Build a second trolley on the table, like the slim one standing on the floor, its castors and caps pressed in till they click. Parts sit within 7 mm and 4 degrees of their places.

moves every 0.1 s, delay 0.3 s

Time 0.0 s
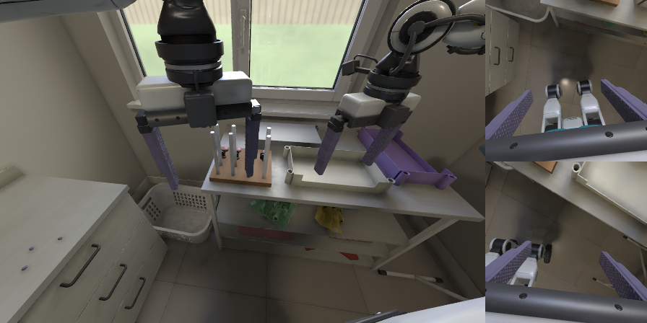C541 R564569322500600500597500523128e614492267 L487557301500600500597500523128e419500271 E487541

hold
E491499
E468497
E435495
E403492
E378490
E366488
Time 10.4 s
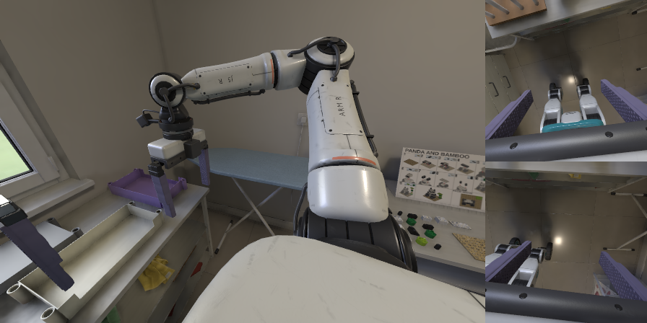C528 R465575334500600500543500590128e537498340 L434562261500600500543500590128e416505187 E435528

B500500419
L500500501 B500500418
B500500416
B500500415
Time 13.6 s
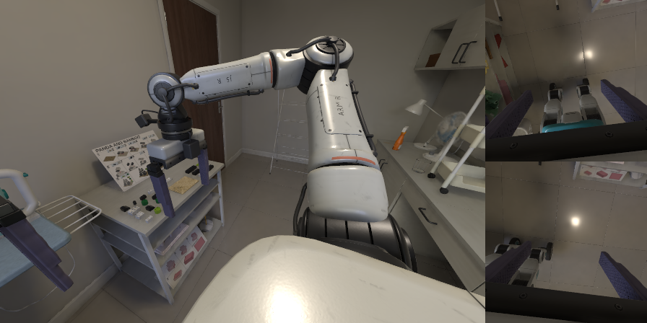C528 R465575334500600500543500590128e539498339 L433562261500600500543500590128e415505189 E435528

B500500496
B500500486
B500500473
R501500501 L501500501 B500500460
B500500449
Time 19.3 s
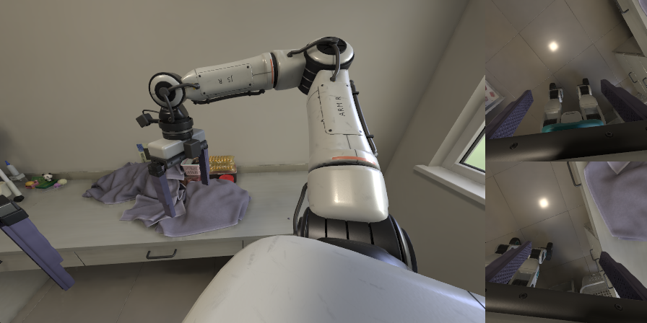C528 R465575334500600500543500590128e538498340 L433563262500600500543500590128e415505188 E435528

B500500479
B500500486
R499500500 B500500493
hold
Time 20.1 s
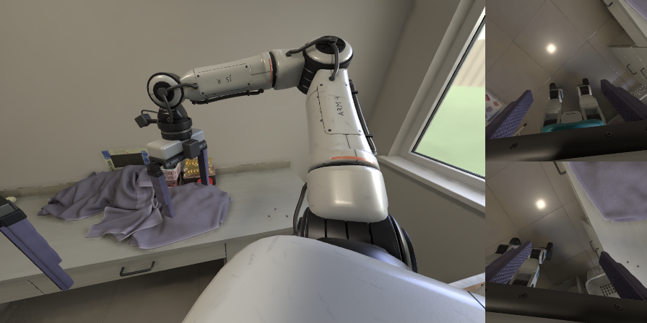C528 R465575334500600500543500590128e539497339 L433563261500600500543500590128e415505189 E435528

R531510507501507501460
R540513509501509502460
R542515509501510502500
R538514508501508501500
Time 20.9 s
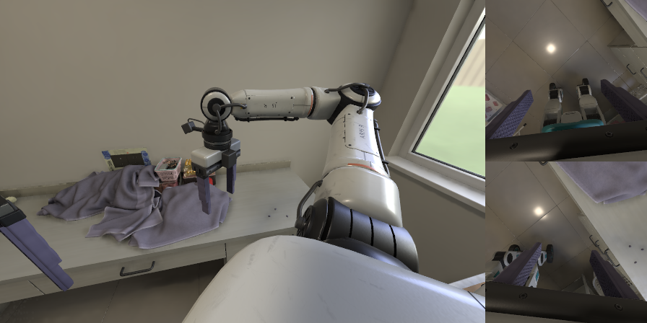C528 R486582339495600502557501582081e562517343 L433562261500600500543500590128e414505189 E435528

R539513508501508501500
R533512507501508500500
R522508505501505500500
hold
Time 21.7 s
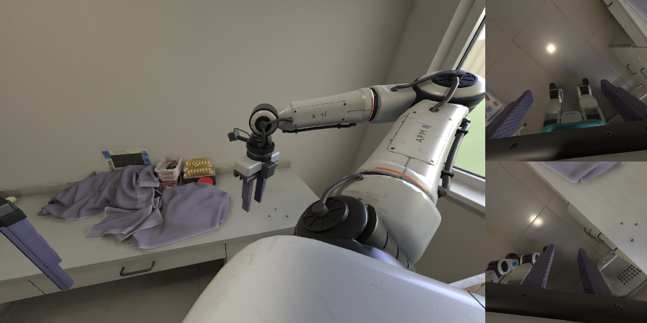C528 R508590344493600506571500570044e585511322 L433563261500600500543500590128e414505189 E435528

B498500493
B496500486
B495500478
R501500500500501500500 B493500471
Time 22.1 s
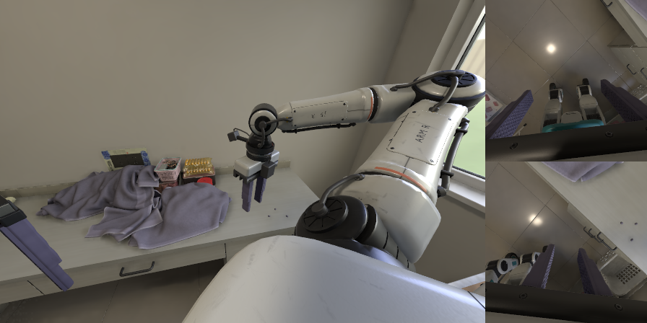C528 R508590343494600506571500571044e585511323 L433563261500600500543500590128e415505189 E435528

B491500464
R501500500 B490501457
B489501451
R501500500 L500500501 B487501446
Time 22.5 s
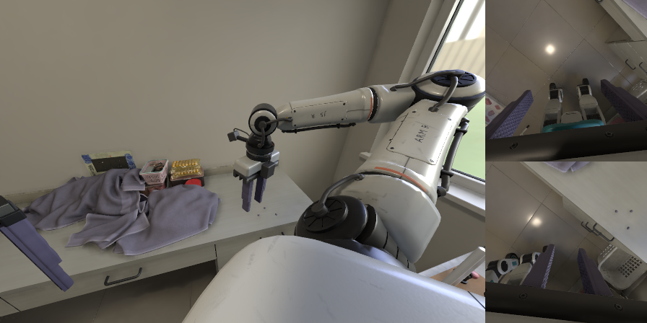C528 R508590343494600506571500570044e583511323 L433563261500600500543500590128e415505188 E435528

B486500441
B485501436
L501500500 B484501431
B483501427
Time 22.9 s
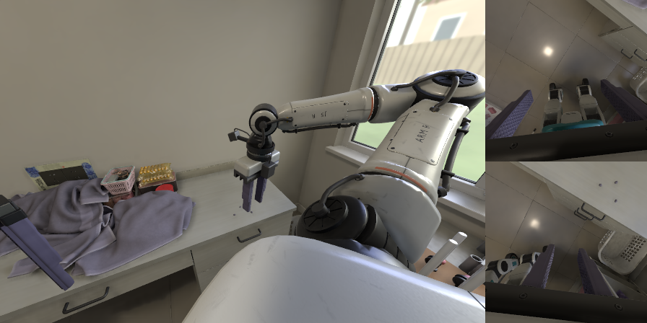C528 R509590343494600506572500570044e582511324 L433563262500600500543500590128e415505187 E435528

B482501424
B481501422
B481502420
B481502418
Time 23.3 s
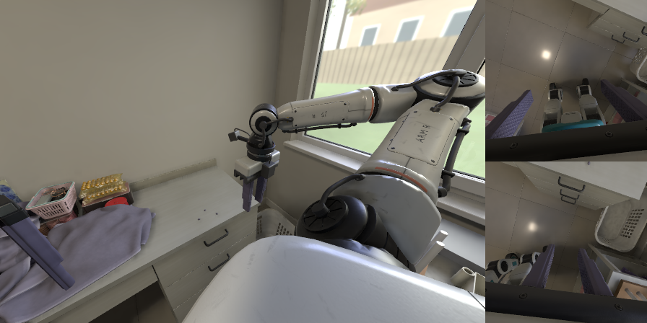C528 R509590343494600506572500570044e581511324 L433563262500600500543500590128e415505187 E435528

B481502417
R501500500 B480501417
B480501418
B481501420
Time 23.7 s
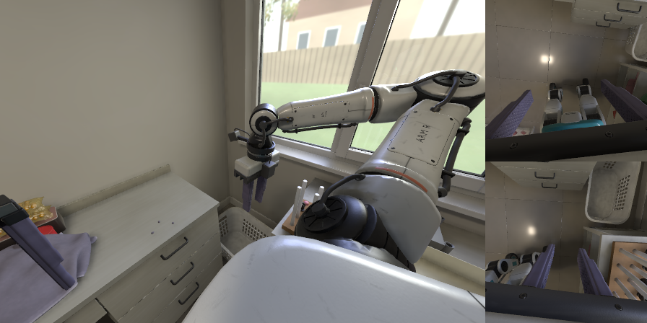C528 R509590343494600506571500570044e581511325 L433563262500600500543500590128e415505187 E435528

B482502422
B482502424
B483501426
R500500500 B484501430
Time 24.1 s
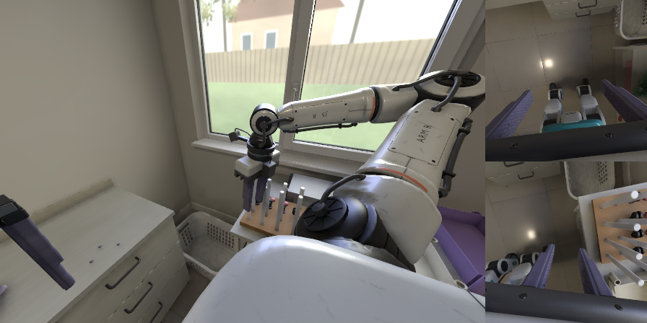C528 R509590343494600506571500570044e581511324 L433563262500600500543500590128e415505187 E435528

B485501435
B486501440
B487500445
R499500500 B488500451
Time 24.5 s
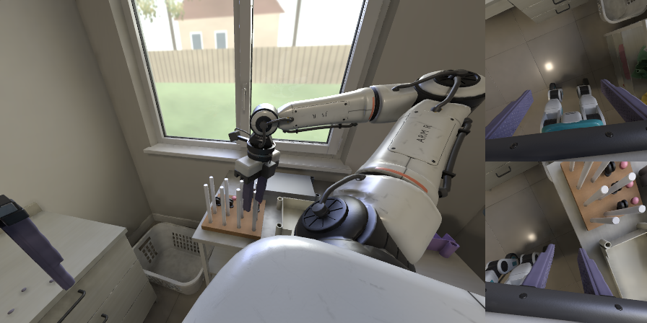C528 R509590343494600506571500570044e582511324 L433563262500600500543500590128e415505187 E435528

R499500500 B489500457
L499500499 B491501463
B493501470
B495500477
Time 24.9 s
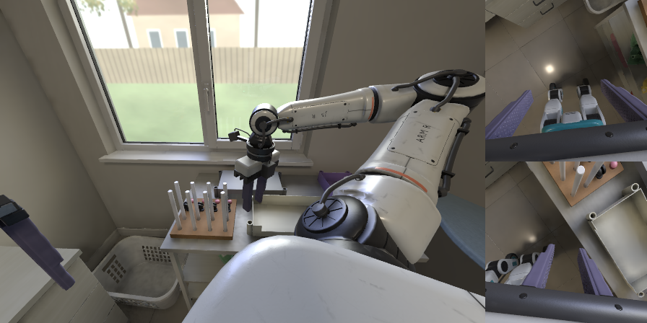C528 R508590343494600506571500570044e583511323 L433563262500600500543500590128e414505188 E435528

R499500500 B497500484
L500500500 B498500491
R499500500 B501500495
B508500491
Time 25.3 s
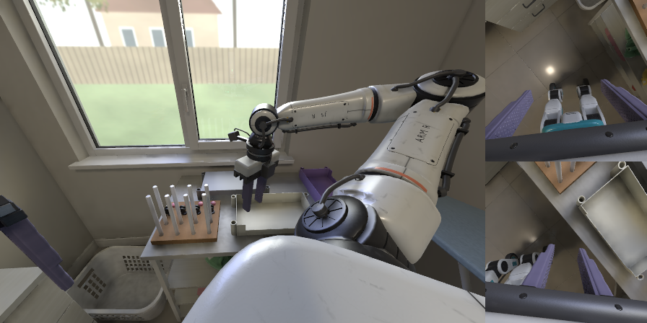C528 R508590343494600506572500570044e584511323 L433563261500600500543500590128e415505189 E435528

B518499480
R499501501 B528499468
B537499457
L499501501 B546498448
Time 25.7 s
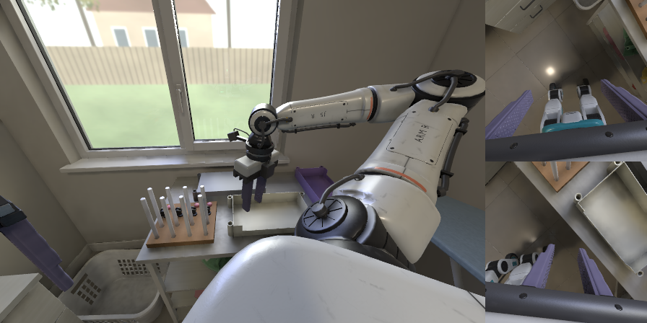C528 R508590344494600506571500570044e584511323 L433562261500600500543500590128e415505188 E435528

R501500500 B553497440
L499501502 B558496433
B562496428
L501500501 B565496425
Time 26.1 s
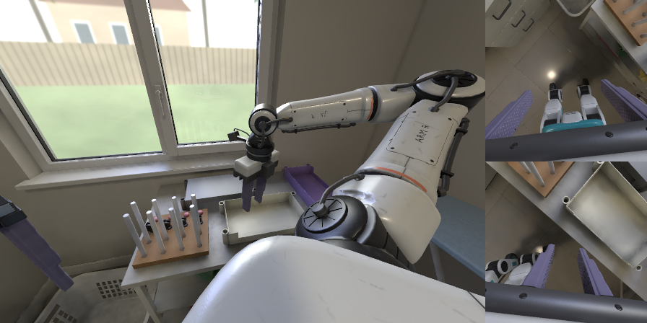C528 R508590344494600507571500570044e585511323 L433562261500600500543500590128e418505186 E435528

B566495423
B565495423
B564495425
B561496430
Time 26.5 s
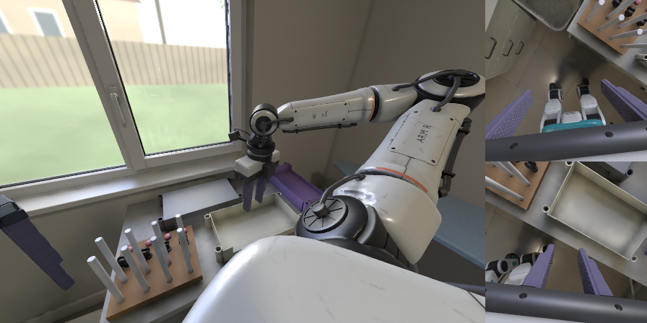C528 R509590343494600506572500570044e586511323 L433563262500600500543500590128e419505185 E435528

B556496435
B550497442
B543498450
B534499460
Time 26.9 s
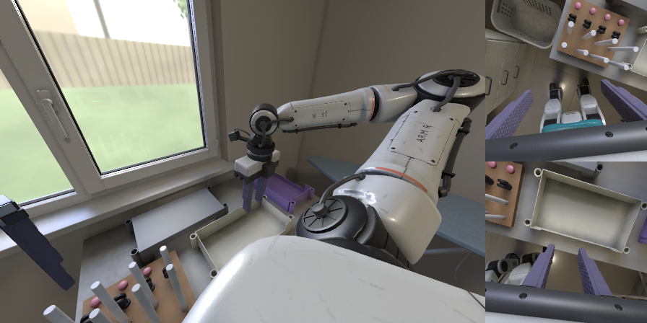C528 R509590343494600506571500570044e586511322 L434563262500600500543500590128e419505186 E435528

R500500499 B525499471
B516500482
R500500500 L501499499 B506500492
L500499498
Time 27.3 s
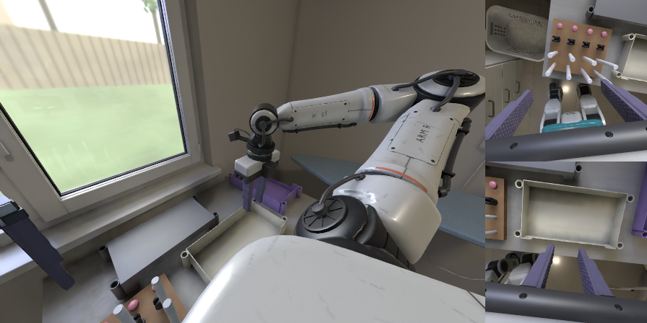C528 R509590343494600506572500570044e586511322 L434563262500600500543500590128e417505188 E435528

hold
hold
hold
E502500
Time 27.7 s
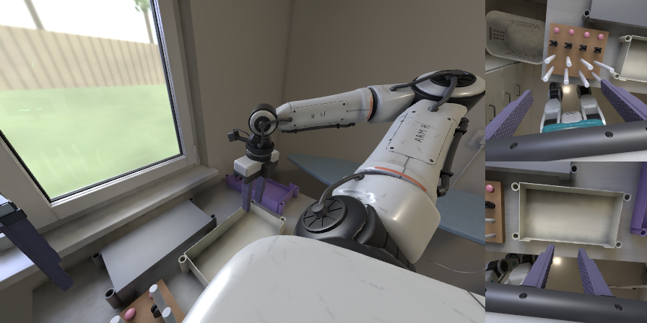C528 R508590343494600506571500570044e585511323 L433562261500600500543500590128e414505190 E435528

E518507
E547519
E581532
E606542
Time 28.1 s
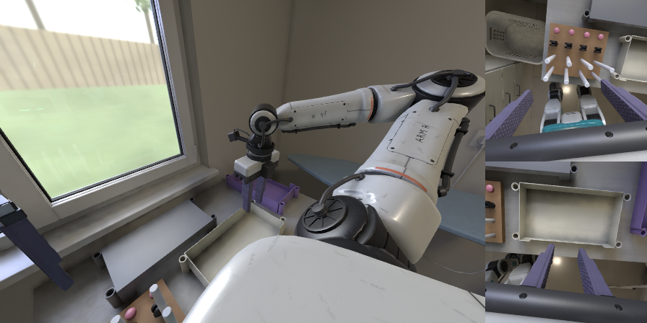C528 R509590343494600506572500569044e585511322 L434562262500600500543500590128e414505190 E435528

E615546
E606543
E580532
hold
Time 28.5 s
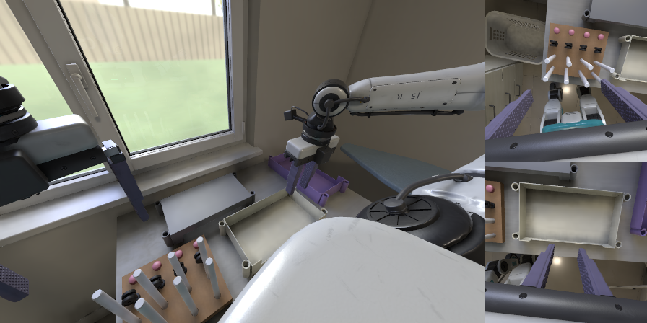C536 R549587334496600508591500541044e613508288 L450559283500600500571500570128e407502222 E455536

hold
hold
hold
hold
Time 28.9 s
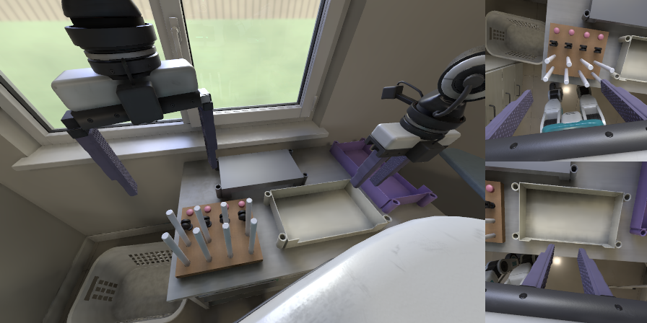C544 R581584314499600509600500509044e627505249 L471556297500600500590500543128e411499253 E474544

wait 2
R484508502497500500510 L484502493501502500460
R467517505494500500500 L467503486501505500460
R458521507493499499500 L457505483501506500460
R457522506492499499500 L456505482501506501460
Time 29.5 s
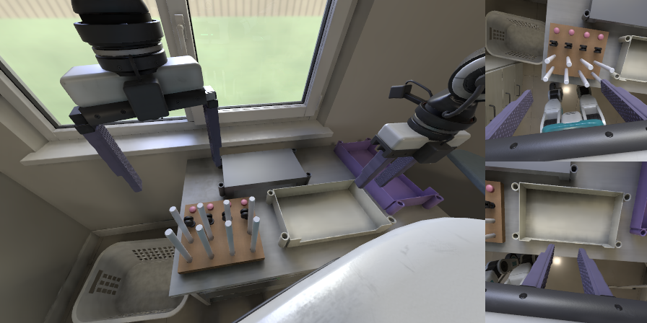C544 R582583313499600509600500508044e627505248 L472556298500600500591500542128e411499255 E475544

R464519505494500500500 L464504484501506501460e472507474
R473514504496500501500 L474503487500505500460
R478511504496500501500e485578534 L478502489500503500477
R477512504496500501500e478563529 L477502490500503501500
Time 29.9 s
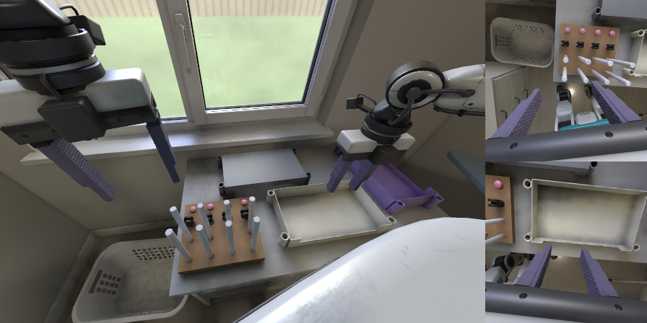C544 R566592315501600498600500509054e628518274 L455558291500600503594499534088e396503245 E475544

R469515505495500500500e467550533 L469503488501504501500
R459520506493500499500e459540537 L459504483501506501500
R452521507492499499500e455526537 L453505480501507501500
R452522507492499500500e457514532 L453505480501507500500
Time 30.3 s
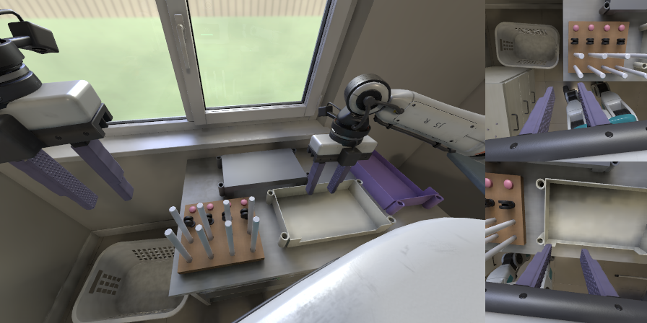C544 R555597317499600491600502508054e621549291 L444559286500600504596499528044e388505236 E475544

R453522506492499500500e459506528 L453505480502507501500
R453523505491499500500e459501526 L453505479502507501500
R452523504491499500500e458497524 L458505481501506501500
R452522502491498500500e456495521 L465504485500505501500
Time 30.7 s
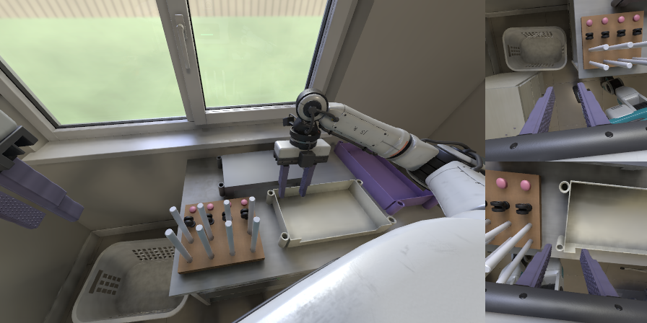C544 R536607320501598479600501509054e602562307 L425561278500600506598499519044e377512219 E475544

R452521501491498500500e452496518 L478502491500503501500
R452522499490499499500e448503512 L491501496
R453522498489499499500
R453522496489499499500
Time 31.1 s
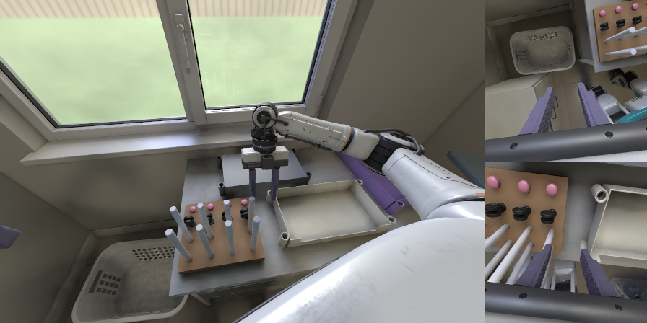C544 R515617322503594465599500511054e582561318 L406563270500600509600499509044e372520202 E475544

R460524495491499499500
R470525496493499500500
R483518497
R494508499499500501500
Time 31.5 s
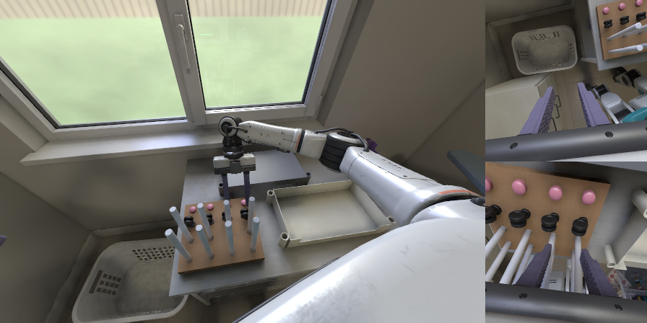C544 R494626321507586450599499513054e556564321 L404563269499600508600500508044e372521200 E475544

hold
hold
R500513500
R500525500500501500500
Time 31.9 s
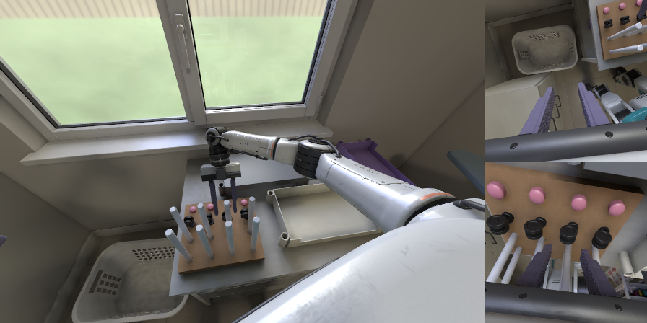C544 R486633320509583444599500515054e544567319 L404563269499600508600500509044e372521200 E475544

R500528499
R500524500
R500515500
hold
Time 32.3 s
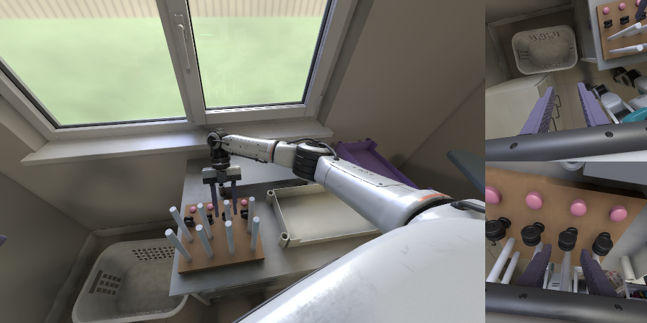C544 R486639320508583444599500514054e542569318 L404563269499600508600500509044e372521200 E475544

hold
R500500501501500500460
R500500501501500500460
R500500500500500500460
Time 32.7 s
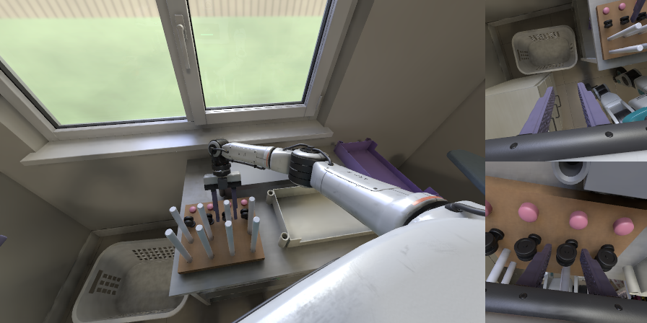C544 R486645320508583444599500514054e540571316 L404563269499600508600500509044e372521200 E475544

hold
R500499500500500500460
R500500500500500500490
R500500500500500500490
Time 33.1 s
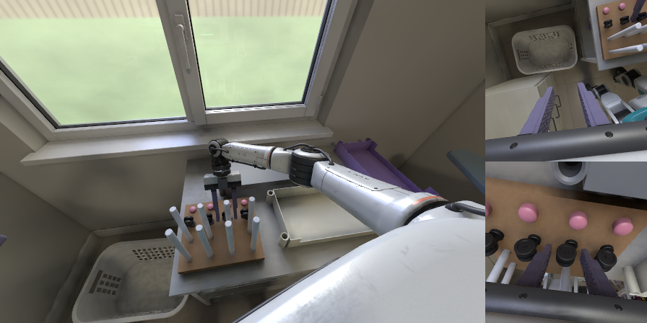C544 R486646320508583445599500514046e541571316 L404563269499600508600500509044e372521200 E475544

R500500500500500500490
hold
R500500500
hold
hold
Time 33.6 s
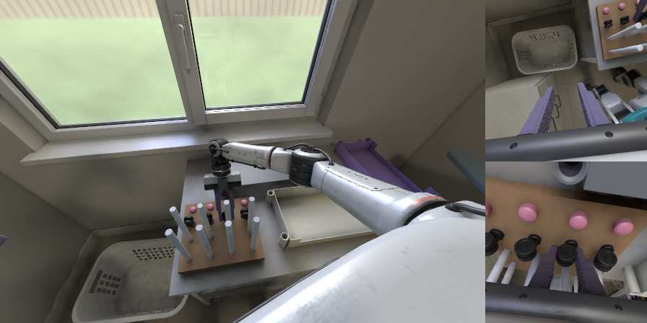C544 R486645320508583445599500514034e541571316 L404563269499600508600500509044e372521200 E475544

hold
R500485500
R499471501501502499500
R498470508505510495500
R498478515509519490500
R497485521512525487500
R496489524513529487500
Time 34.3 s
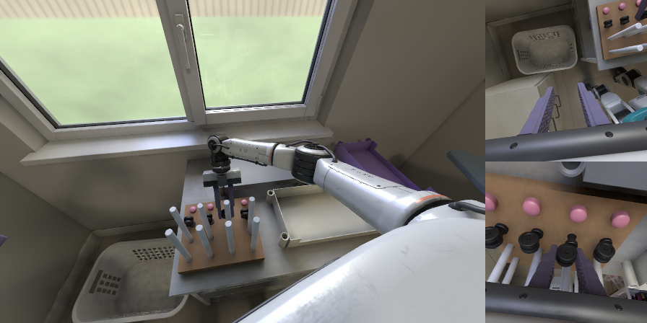C544 R486639321508584446599499513034e543569318 L404563269499600508600500509044e372521200 E475544

R495492524514531488500
R495494525514531489500
R495494527514531490500
R495494528514532492500
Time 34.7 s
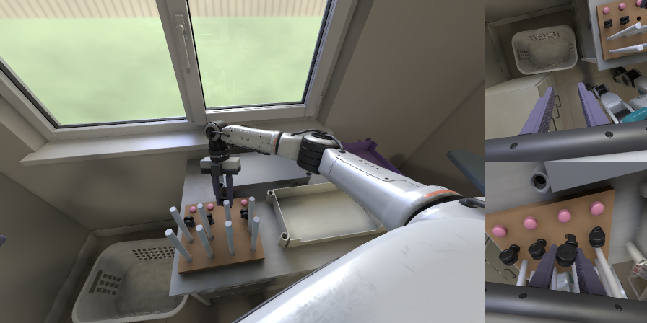C544 R484632329506591458595483476034e546563321 L404563269499600508600500509044e372521200 E475544

R495495529513532494500
R495496531513533496500
R494496533513533497500
R494496534513533498500
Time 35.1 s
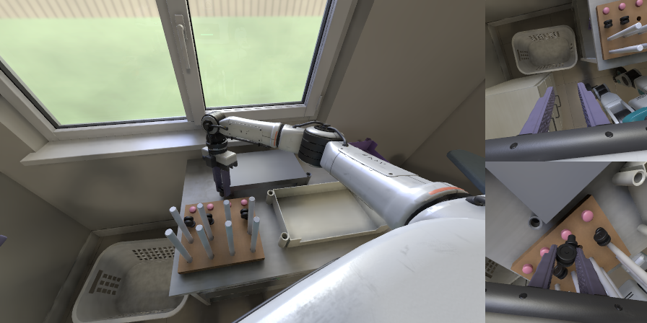C544 R482629341504597476569480431034e546559322 L404563269499600508600500509044e372521200 E475544

R494498534513533500500
R494498535513533502500
R495498536513532504500
R495498535513532505500
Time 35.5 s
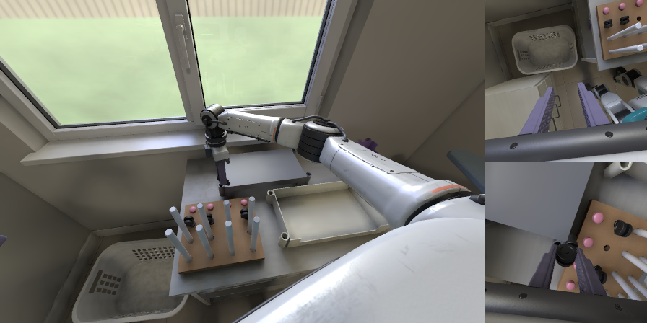C544 R480627355502600493526493404034e544556323 L404563269499600508600500509044e372521200 E475544

R495498534512532506500
R496498534512532508500
R496497532512532510500
R495497530512531511500
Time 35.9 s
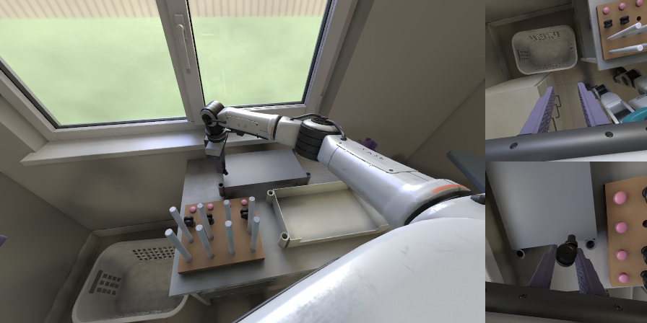C544 R478626370499599513476512404034e543555322 L404563269499600508600500509044e372521200 E475544

R494496529511530513500
R495496528511530514500
R496497528511530516500
R495499526510528517500
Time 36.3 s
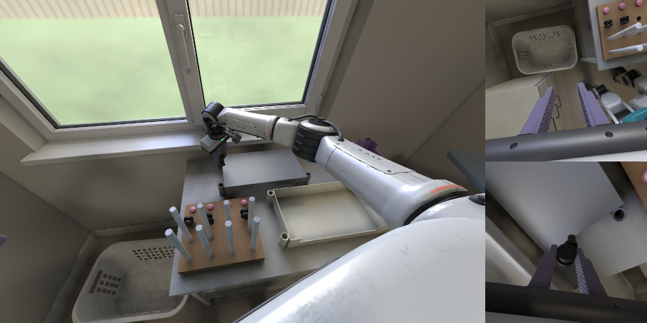C544 R476625385496595531432521429034e541556322 L404563269499600508600500509044e372521200 E475544

R496504521508523515500
R497508516507517511500
R498506509504509507500
hold
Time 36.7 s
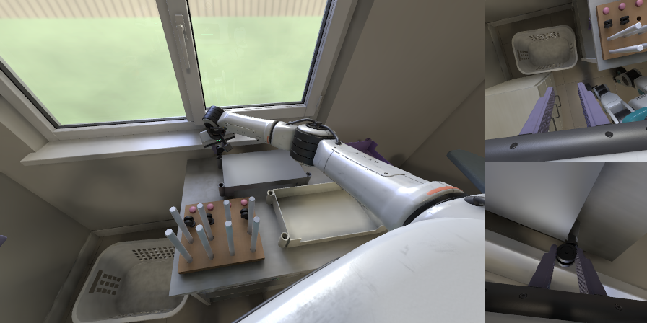C544 R474624397492587548405509469034e540558321 L404563269499600508600500509044e372521200 E475544

R500500500500501500500
hold
R500500500
hold
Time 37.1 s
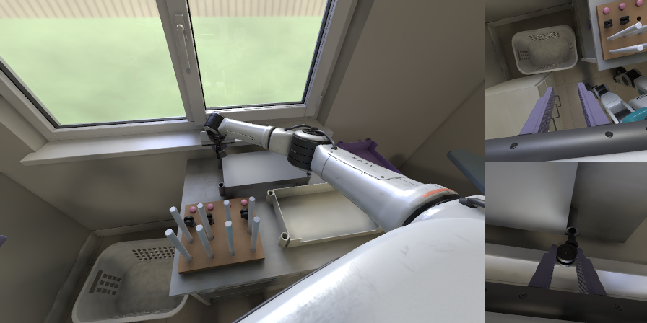C544 R473626401491583555401500485034e539560320 L404563269499600508600500509044e372521200 E475544

hold
hold
hold
R501500500
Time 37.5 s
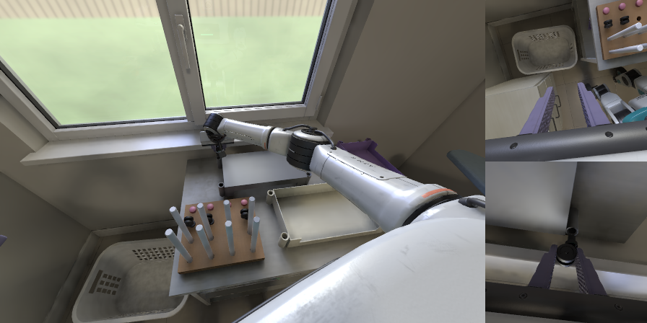C544 R473626401492583555401500485034e538560320 L404563269499600508600500509044e372521200 E475544

hold
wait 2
R499504499
R498508499
R499511500
